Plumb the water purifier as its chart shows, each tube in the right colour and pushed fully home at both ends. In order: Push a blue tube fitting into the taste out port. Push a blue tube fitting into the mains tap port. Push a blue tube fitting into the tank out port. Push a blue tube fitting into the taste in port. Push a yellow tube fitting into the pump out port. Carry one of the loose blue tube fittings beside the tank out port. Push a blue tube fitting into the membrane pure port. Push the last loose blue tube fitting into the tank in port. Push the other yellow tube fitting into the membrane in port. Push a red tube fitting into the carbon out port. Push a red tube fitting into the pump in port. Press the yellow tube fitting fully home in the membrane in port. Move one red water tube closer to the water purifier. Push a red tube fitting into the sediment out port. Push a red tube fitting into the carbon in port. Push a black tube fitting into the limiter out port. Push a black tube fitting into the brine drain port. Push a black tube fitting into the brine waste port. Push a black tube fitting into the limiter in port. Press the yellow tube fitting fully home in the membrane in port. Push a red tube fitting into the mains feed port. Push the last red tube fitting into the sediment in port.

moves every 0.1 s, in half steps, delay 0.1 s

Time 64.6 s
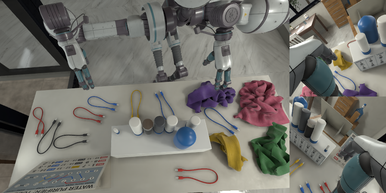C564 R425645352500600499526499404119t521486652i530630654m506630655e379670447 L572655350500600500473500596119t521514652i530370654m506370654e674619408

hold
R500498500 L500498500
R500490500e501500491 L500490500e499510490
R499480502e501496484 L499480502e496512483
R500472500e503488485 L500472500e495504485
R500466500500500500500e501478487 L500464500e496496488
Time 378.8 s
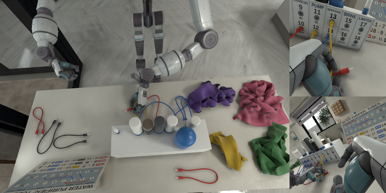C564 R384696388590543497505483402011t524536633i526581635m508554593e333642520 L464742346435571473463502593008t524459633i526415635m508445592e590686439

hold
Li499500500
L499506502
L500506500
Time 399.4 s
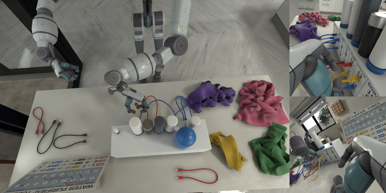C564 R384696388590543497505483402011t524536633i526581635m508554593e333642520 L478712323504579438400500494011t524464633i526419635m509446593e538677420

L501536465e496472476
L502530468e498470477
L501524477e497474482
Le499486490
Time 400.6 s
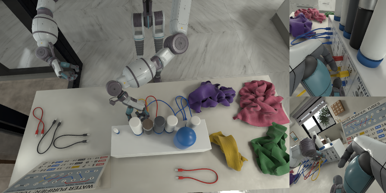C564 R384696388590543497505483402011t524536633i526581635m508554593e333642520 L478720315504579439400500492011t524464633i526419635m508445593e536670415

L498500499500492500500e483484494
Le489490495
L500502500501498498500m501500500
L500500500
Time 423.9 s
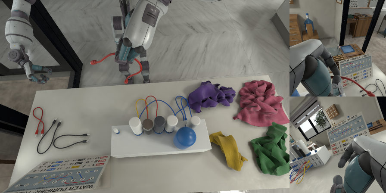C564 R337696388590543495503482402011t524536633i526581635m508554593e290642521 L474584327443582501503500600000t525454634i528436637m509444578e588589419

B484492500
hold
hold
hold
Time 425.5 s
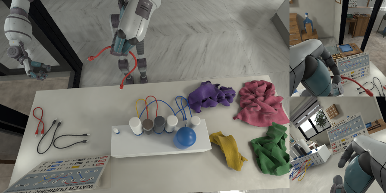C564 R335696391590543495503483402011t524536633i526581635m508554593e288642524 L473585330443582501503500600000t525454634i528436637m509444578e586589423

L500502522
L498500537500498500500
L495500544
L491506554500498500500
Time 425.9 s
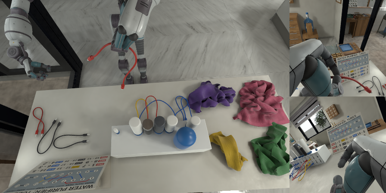C564 R335696391590543495503483402011t524536633i526581635m508554593e288642524 L472585335443582501502500600000t525454634i528436637m509444578e588590425

L485518557
L475534558502498501500e516504515
L464548556502496501500
L453562548
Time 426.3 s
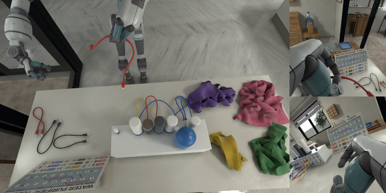C564 R336696391590543495503483402011t524536633i526581635m508554593e288642524 L467592349443582500499500600000t525454634i528436637m509444578e593591429

L443572537
L439582525501500498500
L436586518503498499500
L436584514e471532472
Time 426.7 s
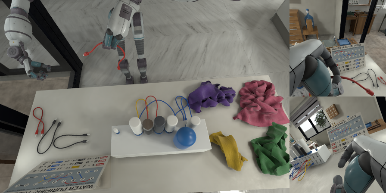C564 R335696391590543495503483402011t524536633i526581635m508554593e288642524 L455609355443582499498500600000t525454634i528436636m509444578e589598425

L438586512500498500500e468534472
L439584513t501486493e465538470
L436586514500498500500t502484491i504515490e461544468
L438588512t501487493i503512492e457548467
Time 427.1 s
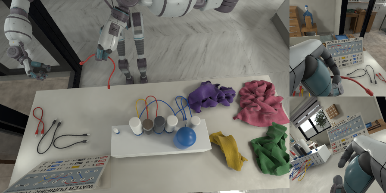C564 R336696391590543495503483402011t524536633i526581635m508554593e288642524 L441627358443582499497499600000t525454634i528436636m509444578e581606418

L438584512499498502500e455548471
L438588512e452552471
L438584512500498500500t501485492i503514491e449554472
L441588510500496500500t501487493i503512492e449558476
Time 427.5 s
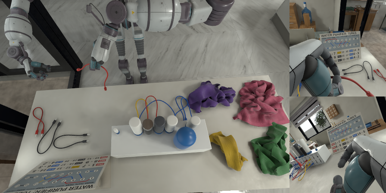C564 R335696391590543495503483402011t524536633i526581635m508554593e288642524 L428645361443582498496499600000t524454634i528436636m509444578e571617412

L447590509e451560483
L455596504499494502500e457564489
L467600500499492502500t501485492i503514491e462566497
L482602495500490500500t502483490i504516489e472566506
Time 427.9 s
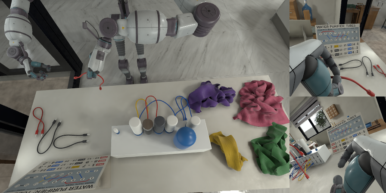C564 R335696391590543495503483402011t524536633i526581635m508554593e288642524 L418666362443582496492499600000t524454634i528436636m509444578e561630409

L496600488500488500500t502481489i504518487e480564513
L511602483500486500500t503479488i505519486e491562518
L523602479499484502500t503477486i505521484e499560523
L532596476497482501500t503476485i505522483e504556527
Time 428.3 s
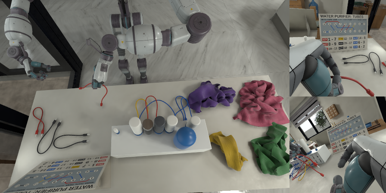C564 R335696391590543495503483402011t524536633i526581635m508554593e288642524 L418685359443582492485499599000t524454634i528436636m509444578e559640411

L538594474498482499500t503478487i505520485e505552529
L541594474500482500500t503476485i505522483e505550529
L541594474500480500500e504548531
L541594477500480500500t503477486i505521484e500550529
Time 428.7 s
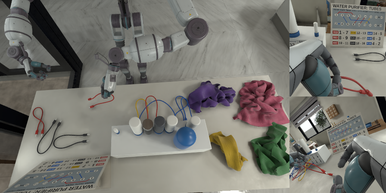C564 R335696391590543495503483402011t524536633i526581635m508554593e288642524 L426705353445582484472499596000t524454634i528436636m509444578e560651417

L540590475500480500500e497548527
L539590480500480500500t503476485i505522483e493546526
L535578479497480501500e489540524
L532570483498482499500e489536521
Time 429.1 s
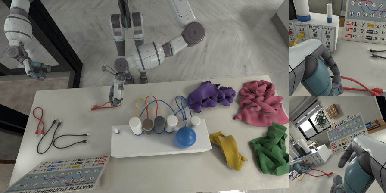C564 R335696391590543495503483402011t524536633i526581635m508554593e288642524 L435724348447582477459499591000t524454634i528436636m509444578e560661423

L528568487500484500500e488534519
L522554488500486500500t503478486i505521484e489528514
L518546490498488499500t502481489i504518487m500500499e488524511
L517538492498490499500t502485492i503514491m500499498e490520508
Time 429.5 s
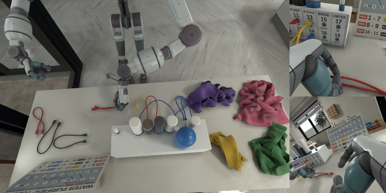C564 R335696391590543495503483402011t524536633i526581635m508554593e288642524 L440737345450582471449499586000t524454634i528436636m509444578e557667427

L512530496500492500500t502487493i503513492m500500499e493514507
L508516495t502484491i503515490m500500501
Lt502482490i504517488
L503510499t502480488i504519486
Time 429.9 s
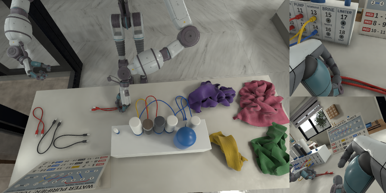C564 R335696391590543495503483402011t524536633i526581635m508554593e288642524 L442741344452582469445500584000t524454634i528436636m509444577e556670428

Lt503478487i505520485
Lt503476485i505522483
L503506499
L502492501500498500500
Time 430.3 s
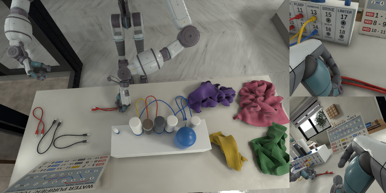C564 R335696391590543495503483402011t524536633i526581635m508554593e288642524 L442741344452582469445500584000t524454634i528436636m509444577e556670428

L500474500
L496452500500496500500e504486491
L496438500499494502500t503477486i505521484e501480487
L493436500499492502500t503481489i504517487e498482484
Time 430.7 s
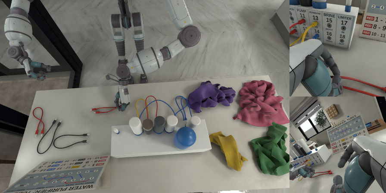C564 R336696391590543495503483402011t524536633i526581635m508554593e288642524 L442732344453582467442499582000t524454634i528436636m509444578e557668427

L492440497500492500500t502481490i504517488e492486483
L491452487501488498500t502481489e479492481
L491462477501482498500e467498481
L492482471500478500500t502485492i503514491m500500499e459506483
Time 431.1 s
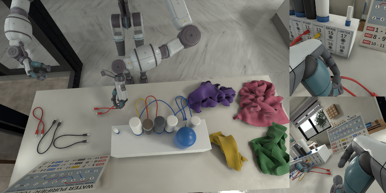C564 R336695391590543495503483402011t524536633i526581635m508554593e288642524 L441721341456582463435500576000t524454634i528436636m509444578e553666423

L492502471500476500500e455512485
L494516468500476500500t502486492i503513491
L494526468500478500500m500500501
L495544475501484498500
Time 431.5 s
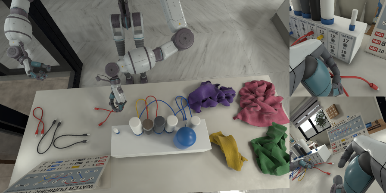C564 R335696391590543495503483402011t524536633i526581635m508554593e288642524 L440724334463582456423499564000t524454634i528436636m509444577e543669421

L497554482499490497500t502484491i503515490e464520501
L499560490498494499500t503482490i504517488e475518505
L499562494t503480488i504519486e480520509
L499556497t503478487i504520485e484520511
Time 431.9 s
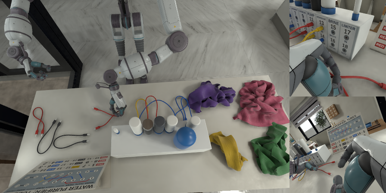C564 R335696391590543495503483402011t524536633i526581635m508554593e288642524 L439735331466582454420500560000t524454634i528436636m509444578e538672421

L498544499t503476485i505522483e487516509
L498524499
Lt503479488i504519486
Lt503480489
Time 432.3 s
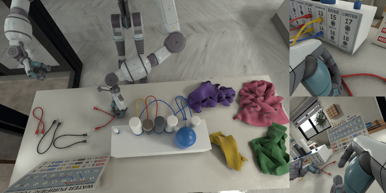C564 R335696391590543495503483402011t524536633i526581635m508554593e288642524 L439741331465582454420500560000t524454634i528436636m509444578e536675423

Lt503478487i504520485
Lt504476485i505522483
hold
hold
hold
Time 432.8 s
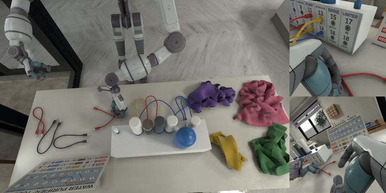C564 R335696391590543495503483402011t524536633i526581635m508554593e288642524 L439741331465582454420500560000t524454634i528436636m509444578e536675423

hold
hold
hold
hold
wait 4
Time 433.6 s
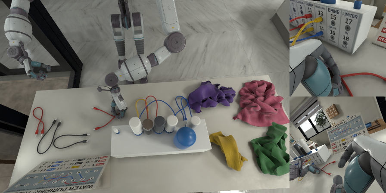C564 R335696391590543495503483402011t524536633i526581635m508554593e288642524 L439741331465582454420500560000t524454634i528436636m509444578e536675423

Lt503477486i504521484m500501501
Lt502486491i503510490m500502505
Lt500501497i499494497m500501507
Lt500510499i498484499m500501508
L502504501t500512501i498484501
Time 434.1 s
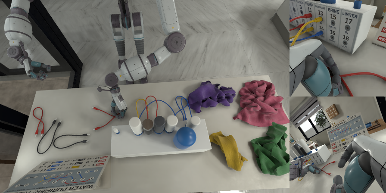C564 R335696391590543495503483402011t524536633i526581635m508554593e288642524 L439742331465582454420500560000t524454632i528432633m509445584e536676423

Li498484503m500500503
Lt500503501i498489502m500500506
Li499492502
Li499494502
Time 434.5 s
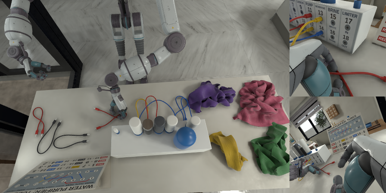C564 R335696391590543495503483402011t524536633i526581635m508554593e288642524 L439742331466582454420500560013t524465633i526418634m509446589e536675423

hold
L503500499i499497502
L503484499
L500464500500502500500i499499502
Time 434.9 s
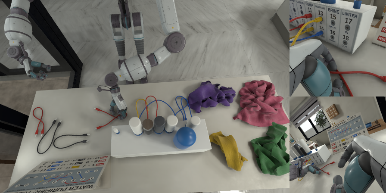C564 R335696391590543495503483402011t524536633i526581635m508554593e288642524 L439741331466582454420500560013t524464634i526416635m509446593e536675423

L495446504498508503500i500502500e524478492
L491444511497516505500i501504499e536474492
L486456515494526506500i501504499e545478500
L481472519493532507500e548482507
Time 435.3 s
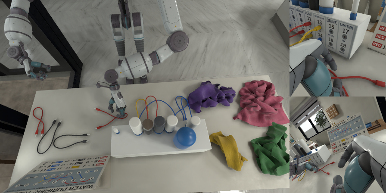C564 R335696391590543495503483402011t524536633i526581635m508554593e288642524 L438732332462581455424500564013t524464634i525416636m509446593e540672422

L484478518492530509500e547484509
L485480516492528509500e541486510
L489486514496522507500e532490509
L492490509497516505500e523490505
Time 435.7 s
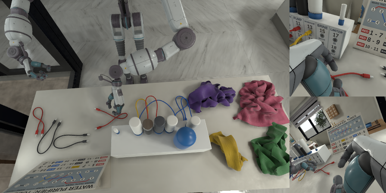C564 R335696391590543495503483402011t524536633i526581635m508554593e288642524 L433726337448576461441501581012t524464634i526419636m509446593e551668423

L495496504
hold
L500500500
hold
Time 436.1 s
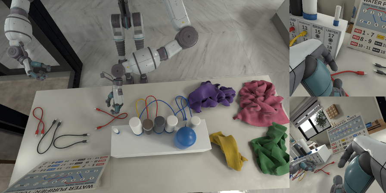C564 R335696391590543495503483402011t524536633i526581635m508554593e288642524 L432725337445574463445500583012t524464634i526419636m509446593e552667424

L500502500502504501500
L498502499502510501500
L494502498499516502500
L491504499499524502500
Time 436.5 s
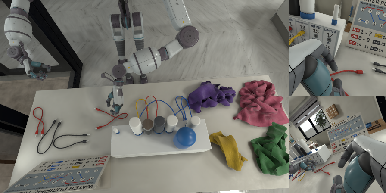C564 R335696391590543495503483402011t524536633i526581635m508554593e288642524 L431725337442574467450500587012t524464634i526419636m509446593e554666424

L489504498499532502500e523474494
L488504497498536503500e524466489
L488504497500538504500
L487506499501540503500
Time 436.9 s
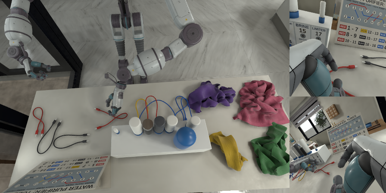C564 R335696391590543495503483402011t524536633i526581635m508554593e288642524 L429726338435573479470500595012t524464634i526419636m509446593e557662422

L486502496501540503500
L485504497500540504500e502444468
L485504497500540504500
L485504497501540503500
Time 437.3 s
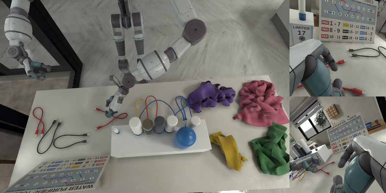C564 R335696391590543495503483402011t524536633i526581635m508554593e288642524 L425727338431572499499500600012t524464634i526419636m509446593e559652417

L482504498501538503500
L481506497501536503500
L478508498502530501500
L471508498500520500500
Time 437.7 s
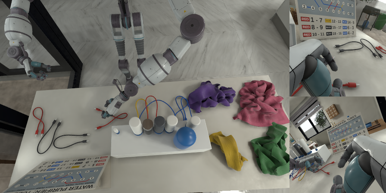C564 R336696391590543495503483402011t524536633i526581635m508554593e288642524 L421729338432571519527500596012t524464634i526419636m509446593e550634405

L467510500500510500500
L479508503
L494500498
hold
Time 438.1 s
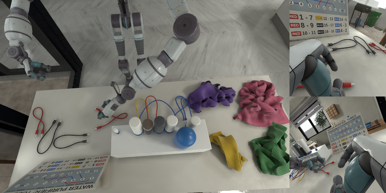C564 R335696391590543495503483402011t524536633i526581635m508554593e288642524 L417730338433571522531500595012t524464634i526419636m509446593e544633402

hold
hold
L487512506501504498500
L475524513501506498500
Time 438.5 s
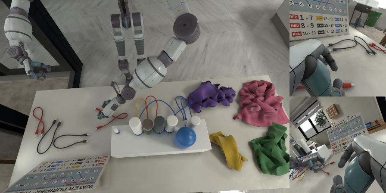C564 R336696391590543495503483402011t524536633i526581635m508554593e288642524 L417730338433571522532500595012t524464634i526419636m509446593e544633402

L466532516500508500500
L466538516500508500500
L474536512
L484532506500502500500
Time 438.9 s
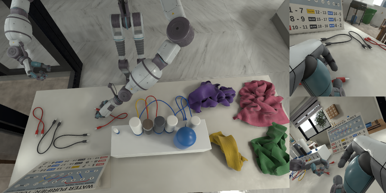C564 R335696391590543495503483402011t524536633i526581635m508554593e288642524 L409738342435571527537500593012t524464634i526419636m509446593e535637401

L493524503
L496518502
L500516500
L501514498
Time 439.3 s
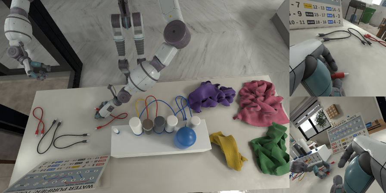C564 R336696391590543495503483402011t524536633i526581635m508554593e288642524 L408742343435571527538500593012t524464633i526419636m509446593e533640401

L503510499
hold
Lt499500500
hold
Lt499501500i500502500
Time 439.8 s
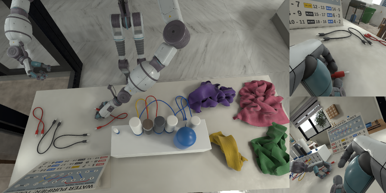C564 R335696391590543495503483402011t524536633i526581635m508554593e288642524 L408743343435571527538500593011t525464633i526419635m509446592e533640401

L501506498t499497500i500505500
L501504498t499496500i500505500
Li501505500
Li501505500
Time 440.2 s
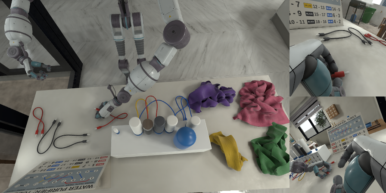C564 R335696391590543495503483402011t524536633i526581635m508554593e288642524 L408743343435571527538500593006t525461633i526424636m509446592e533640401

Lt499498500i500505500
Lt499497500i500505500
L500504500t499497500i500499499
Lt500497499i501505498
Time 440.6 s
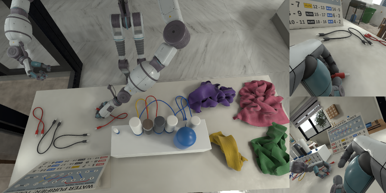C564 R335696391590543495503483402011t524536633i526581635m508554593e288642524 L408742343435571527538500593002t525459633i527428636m509446592e533640401

Lt501488494i503513493m500500497
Lt502481490i504520489m500500496
Lt502478489i504521487m500500496
Lm500500496
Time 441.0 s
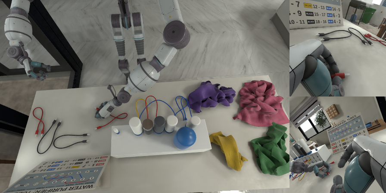C564 R335696391590543495503483402011t524536633i526581635m508554593e288642524 L408743343435571527538500593000t525458633i528430635m509446589e533640401

Lm500500496
Lt503478488m500500496
L503502499m500500496
L502492501
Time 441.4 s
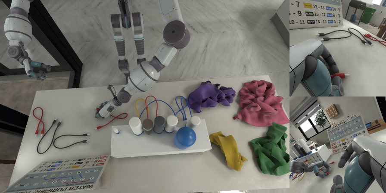C564 R335696391590543495503483402011t524536633i526581635m508554593e288642524 L408742343435571527538500593000t525458633i527430635m509446584e533640401

L500480500m500500496
L500464500t502480489i504520488
L500454500t502484492i503517491m500500496
L501444503t501487494i502513493m500499497
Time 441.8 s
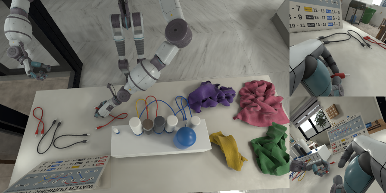C564 R335696391590543495503483402011t524536633i526581635m508554593e288642524 L408737343435571526537500593000t524458633i527430636m509446580e535637401

L502434504501498498500t501490495i501510494
L504424505501496498500t502489494i502511493m500499499
L505416508500494500500t502486493i503513492m500499500
L508406510501492498500t502484492i503515491e539440499
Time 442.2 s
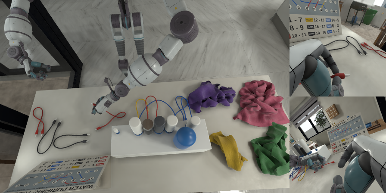C564 R335696391590543495503483402011t524536633i526581635m508554593e288642524 L409722343434571525535500594000t524458633i527430636m509444577e540627399

L510400514499490497500t502482491i503517490m500500501e539432502
L510392514499488497500t503480489i502519488e540432504
L511396516499486497500t503478488i502521486e538438508
L513398518500486496500e535440508
